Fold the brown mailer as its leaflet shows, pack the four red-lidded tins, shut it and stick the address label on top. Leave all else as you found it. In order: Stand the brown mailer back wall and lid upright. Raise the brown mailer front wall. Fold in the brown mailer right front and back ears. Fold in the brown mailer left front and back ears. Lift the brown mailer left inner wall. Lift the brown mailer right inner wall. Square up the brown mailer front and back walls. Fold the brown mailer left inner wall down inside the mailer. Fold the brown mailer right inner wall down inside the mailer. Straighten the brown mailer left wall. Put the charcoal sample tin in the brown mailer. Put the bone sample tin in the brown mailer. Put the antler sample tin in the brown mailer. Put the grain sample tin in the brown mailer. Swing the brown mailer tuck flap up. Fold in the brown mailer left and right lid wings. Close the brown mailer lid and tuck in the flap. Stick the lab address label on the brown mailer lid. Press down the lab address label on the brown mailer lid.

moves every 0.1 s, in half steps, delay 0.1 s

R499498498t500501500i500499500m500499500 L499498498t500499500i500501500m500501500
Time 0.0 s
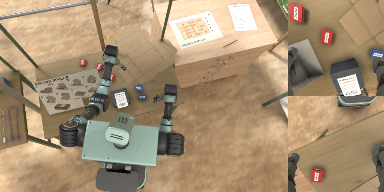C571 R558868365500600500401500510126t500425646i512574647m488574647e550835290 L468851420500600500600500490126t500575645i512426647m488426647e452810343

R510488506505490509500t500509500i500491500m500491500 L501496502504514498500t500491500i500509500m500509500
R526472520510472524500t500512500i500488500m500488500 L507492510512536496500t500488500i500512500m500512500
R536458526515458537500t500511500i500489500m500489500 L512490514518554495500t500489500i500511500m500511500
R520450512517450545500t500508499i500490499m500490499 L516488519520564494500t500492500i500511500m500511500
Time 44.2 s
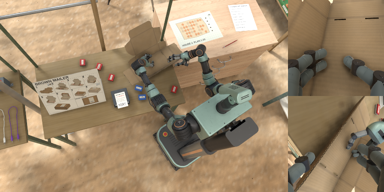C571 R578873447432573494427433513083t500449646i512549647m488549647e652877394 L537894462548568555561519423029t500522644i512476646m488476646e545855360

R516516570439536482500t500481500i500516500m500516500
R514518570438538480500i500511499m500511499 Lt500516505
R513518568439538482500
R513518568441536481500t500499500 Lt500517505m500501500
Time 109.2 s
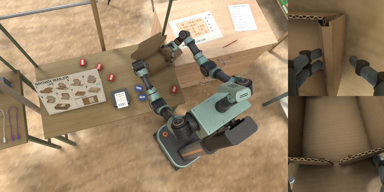C571 R564893471444575465449502586126t500413638i512584641m488575646e638852423 L518890438515593534418530452049t500534645i512468646m488467646e547862354

Li500501500
hold
Li500501500
hold
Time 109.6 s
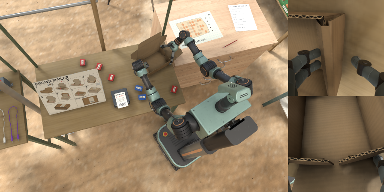C571 R564893471444575465449502586126t500413638i512584641m488575646e638852423 L518889438515593534418531452052t500535645i512467646m488466646e547862354

hold
hold
L509496504t500495500i500500501m500505500
L516494510
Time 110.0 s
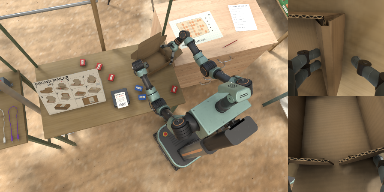C571 R564893471444575465449502586126t500413638i512584641m488575646e638852423 L518889438515593534418531452052t500535645i512466646m488466646e548862354

L513496507t500495500
L500500500t500495500i500501500m500504500
L493502495t500495500m500499500
L492502493t500495500
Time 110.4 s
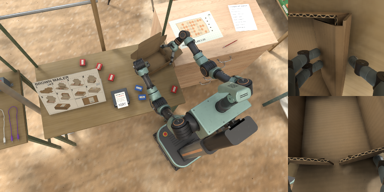C571 R564893471444575465449502586126t500413638i512584641m488575646e638852423 L520889440515593534418531452045t500530645i512465647m488470646e549862355

L492502493t500495500
L494500492t500495500i500501499
L495500494t500495500m500500501
L497500495t500495500i500501499m500500501
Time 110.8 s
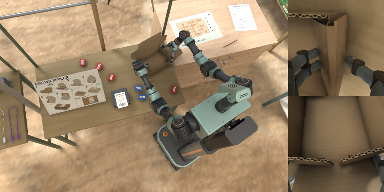C571 R564893471444575465449502586126t500413638i512584641m488575646e638852423 L518889439515593534418531452041t500523645i512463647m488467647e547862354

Lt500495500i500501500m500501500
Lt500495500i500501500
Lt500495500i500501500
Lt500495500i500501500
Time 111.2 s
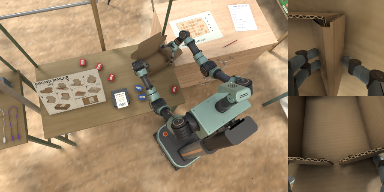C571 R564893471444575465449502586126t500413638i512584641m488575646e638852423 L518890438515593534418531452036t500518645i512462647m488466647e547862354

Lt500496499i500504500m500505499
Lt500487494i500513498m500513497
Lt500478488i500521496m500521495
Lt500476486i500521495m500522494
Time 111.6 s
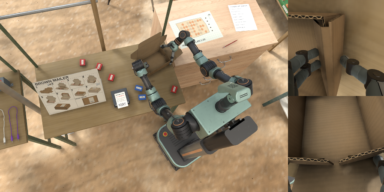C571 R564893471444575465449502586126t500413638i512584641m488575646e638852423 L518890438515593533418530452031t500514645i512465647m488468646e547862354

Lt500479489i500517496m500519495
Lt500480490m500517495
Lm500517495
hold
